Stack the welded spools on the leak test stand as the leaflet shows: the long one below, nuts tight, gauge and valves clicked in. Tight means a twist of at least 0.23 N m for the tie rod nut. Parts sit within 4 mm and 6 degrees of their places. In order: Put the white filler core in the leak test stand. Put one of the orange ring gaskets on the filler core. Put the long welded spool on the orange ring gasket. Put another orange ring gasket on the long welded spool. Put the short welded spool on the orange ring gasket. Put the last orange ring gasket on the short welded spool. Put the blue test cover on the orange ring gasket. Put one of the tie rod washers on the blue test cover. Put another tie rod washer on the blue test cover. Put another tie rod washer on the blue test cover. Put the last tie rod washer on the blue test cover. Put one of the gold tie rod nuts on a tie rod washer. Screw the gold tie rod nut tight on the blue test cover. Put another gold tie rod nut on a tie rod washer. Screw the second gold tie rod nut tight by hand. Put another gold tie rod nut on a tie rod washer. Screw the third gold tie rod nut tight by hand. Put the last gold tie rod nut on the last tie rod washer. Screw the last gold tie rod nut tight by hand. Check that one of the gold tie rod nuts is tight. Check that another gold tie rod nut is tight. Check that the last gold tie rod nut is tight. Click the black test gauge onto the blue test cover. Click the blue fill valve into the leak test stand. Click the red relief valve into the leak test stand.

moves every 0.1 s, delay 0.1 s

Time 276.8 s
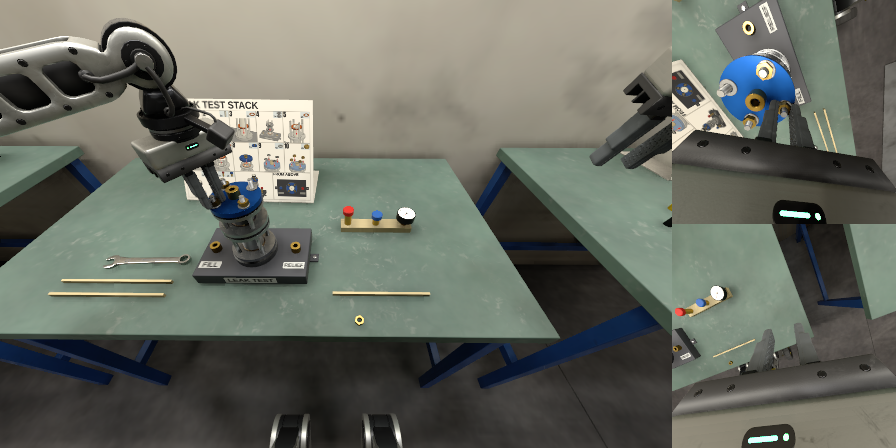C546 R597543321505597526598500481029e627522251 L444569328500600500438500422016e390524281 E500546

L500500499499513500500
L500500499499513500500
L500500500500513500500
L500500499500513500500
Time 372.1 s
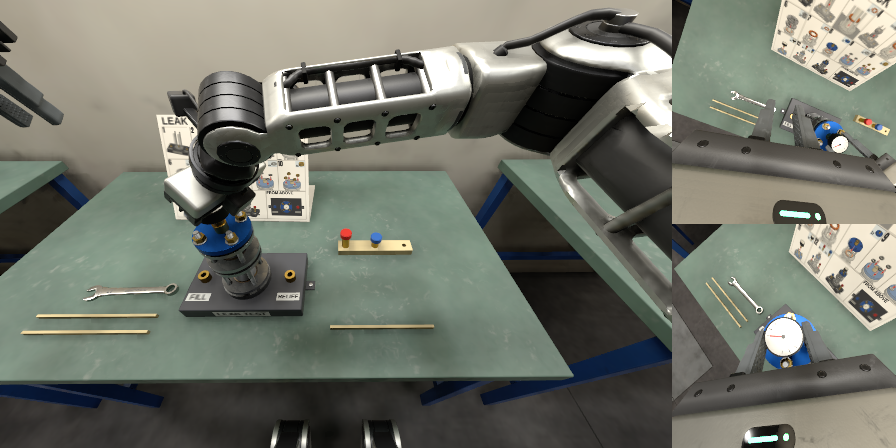C546 R447564317444577531549500587048e550516305 L402531326492592539598500521026e374519252 E500546

hold
hold
R500500500500500500516
hold
hold
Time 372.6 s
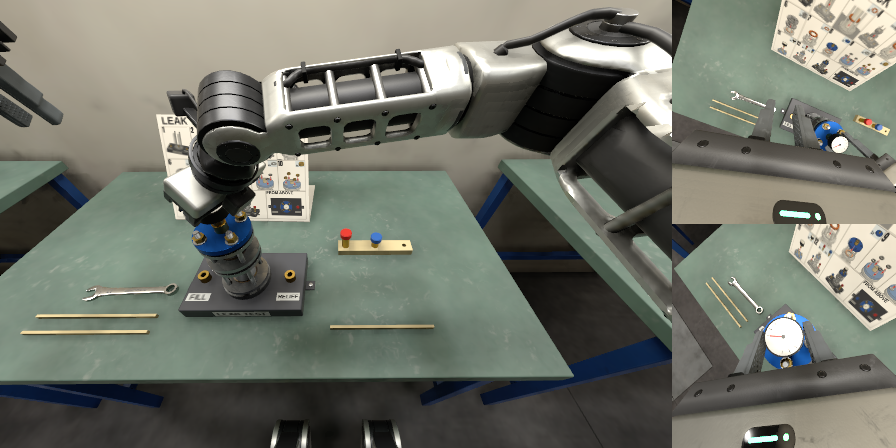C546 R447564317444577531549500587064e550516305 L402531326492592539598500521026e374519252 E500546

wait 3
R500497500
R501491500
R505480500500501499500
R512472500500502499500 L502501500500500500523
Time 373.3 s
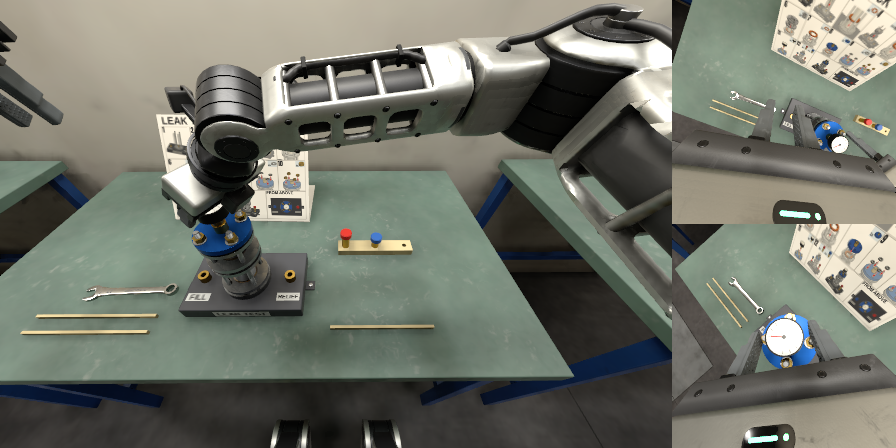C546 R447562317444577531549500587064e550515304 L402531326492592539598500521026e374519252 E500546

R528471501499505498500 L510504501500501500500
R545474502498509497500 L521507503500503500500
R557479502497513496500 L538513506499506500500
R563485501496516495500e545483488 L552518508498509500500
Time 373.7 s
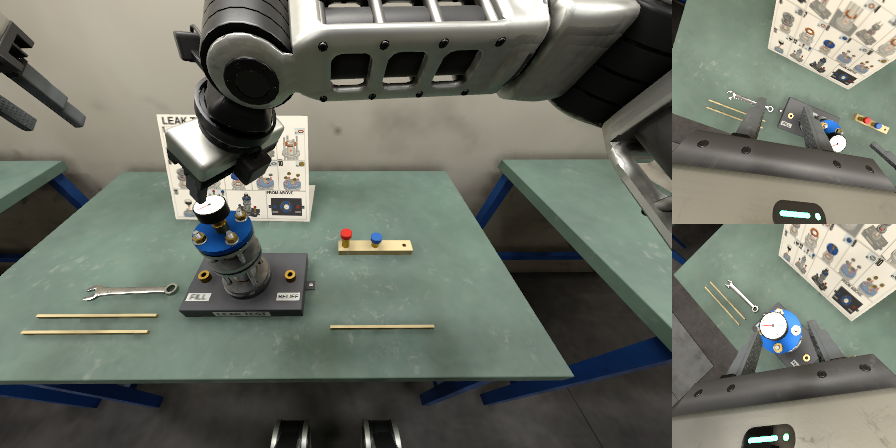C546 R459550318449579535556499583064e560508303 L406533326492592539598500519049e375519254 E500546

R566490501495517495500e546486485 L559519510498511500500
R568493502495517495500e547491482 L562519510498513499500
R568495502495517495500e546496480 L563520509498513499500
R568497501494517496500e545500478 L562520509498513500500
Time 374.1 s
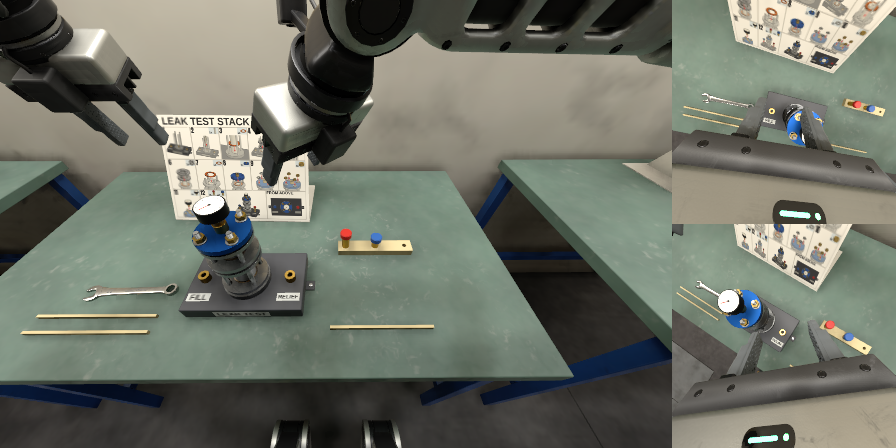C546 R488544319464584541574500567064e580503296 L431541331499593537600500502049e381516266 E500546

R568498500494517496500e545503475 L562521510498514500500
R569499500494517496500e542506473 L562522510498513500500
R568500500494517496500e540508470 L560524509498513500500
R568501500493518497500e538511468 L559526509499513500500
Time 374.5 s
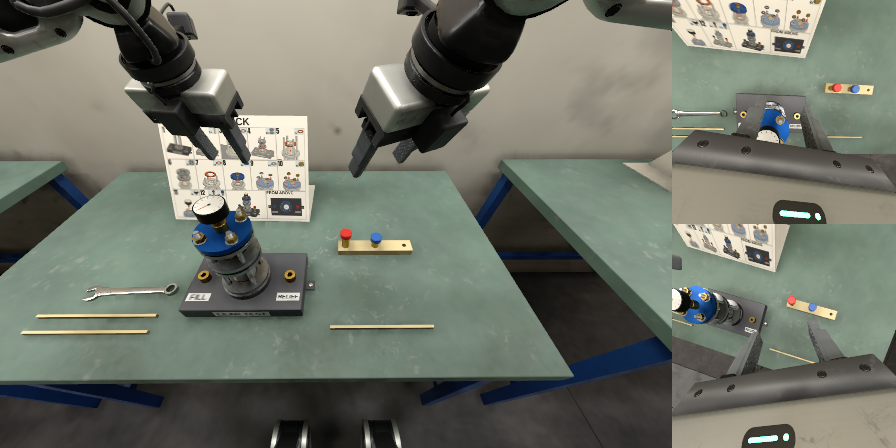C546 R521543319481589541590500543064e604505282 L462552335506594533598500480049e398515287 E500546

R568502500493518498500e535514467 L557530509499513500500
R568502500493517498500e531516467 L556532509498514500500
R567504499493517498500e527517467 L554536508498514500500
R567504500493517498500e523517468 L552539508499513500500
